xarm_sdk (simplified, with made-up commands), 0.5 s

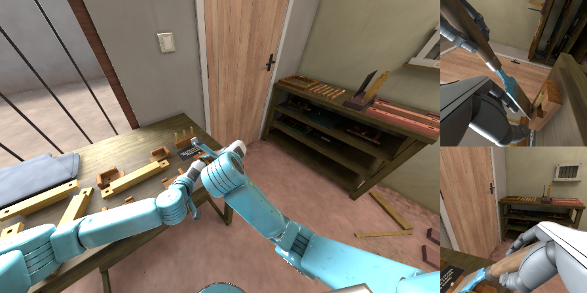R 498 -79 215, 63 27 -73, 46 -88 7, 25, tips 12 25 124, 22 65 125, 3 66 125. L 529 27 102, 69 10 -72, -59 65 -48, 15, tips 15 -26 124, 15 -68 126, 7 -43 74. Base. Head -9 43. Camera 148 -12 576, 72 -11 -68, -15 -99 0
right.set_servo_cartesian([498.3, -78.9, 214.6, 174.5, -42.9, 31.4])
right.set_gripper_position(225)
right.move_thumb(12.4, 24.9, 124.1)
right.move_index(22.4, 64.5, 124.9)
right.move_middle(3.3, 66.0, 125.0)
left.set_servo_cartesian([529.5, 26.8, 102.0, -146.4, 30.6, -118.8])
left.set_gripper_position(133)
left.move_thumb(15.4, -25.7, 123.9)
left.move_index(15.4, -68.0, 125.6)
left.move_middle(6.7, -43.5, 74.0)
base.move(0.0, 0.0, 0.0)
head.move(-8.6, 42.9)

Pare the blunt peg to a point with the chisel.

right.set_servo_cartesian([483.2, -87.2, 193.7, 174.1, -49.6, 31.7])
right.set_gripper_position(96)
right.move_thumb(15.1, 45.0, 118.9)
right.move_index(20.3, 53.4, 120.7)
right.move_middle(4.3, 56.1, 120.5)
left.set_servo_cartesian([530.2, 35.2, 104.8, -140.4, 9.8, -113.5])
left.set_gripper_position(134)
left.move_thumb(15.6, -25.6, 123.9)
left.move_index(15.4, -67.8, 125.8)
left.move_middle(6.6, -43.6, 73.3)
base.move(-0.1, 0.0, 0.0)
